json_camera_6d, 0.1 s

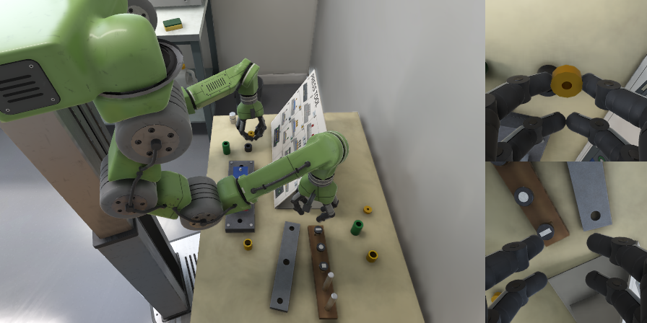R 196 135 883, 5 64 77, -89 -33 33, 35, tips 18 -26 146, 18 25 146, -18 25 146, -18 -26 147. L 37 -99 1203, 10 77 63, 97 -22 12, 20, tips 18 18 146, 18 -18 146, -18 -7 142, -18 8 142. Base. Camera 927, -5 -64 -77
{"right": {"position": [0.196, 0.135, 0.883], "rotation": [-0.463, 0.696, -0.549, -0.885, -0.330, 0.328], "gripper": 0.035, "thumb": [0.018, -0.026, 0.146], "index": [0.018, 0.025, 0.146], "middle": [-0.018, 0.025, 0.146], "ring": [-0.018, -0.026, 0.147]}, "left": {"position": [0.037, -0.099, 1.203], "rotation": [-0.233, -0.595, 0.769, 0.968, -0.220, 0.123], "gripper": 0.020, "thumb": [0.018, 0.018, 0.146], "index": [0.018, -0.018, 0.146], "middle": [-0.018, -0.007, 0.142], "ring": [-0.018, 0.008, 0.142]}, "base": [0.000, 0.000, 0.000]}

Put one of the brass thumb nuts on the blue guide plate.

{"right": {"position": [0.196, 0.135, 0.883], "rotation": [-0.463, 0.697, -0.548, -0.885, -0.330, 0.328], "gripper": 0.034, "thumb": [0.018, -0.026, 0.146], "index": [0.018, 0.025, 0.146], "middle": [-0.018, 0.025, 0.146], "ring": [-0.018, -0.025, 0.146]}, "left": {"position": [0.032, -0.074, 1.157], "rotation": [-0.503, -0.504, 0.703, 0.851, -0.430, 0.301], "gripper": 0.005, "thumb": [0.018, 0.006, 0.141], "index": [0.018, -0.001, 0.139], "middle": [-0.018, -0.002, 0.140], "ring": [-0.018, 0.003, 0.140]}, "base": [0.000, 0.000, 0.000]}
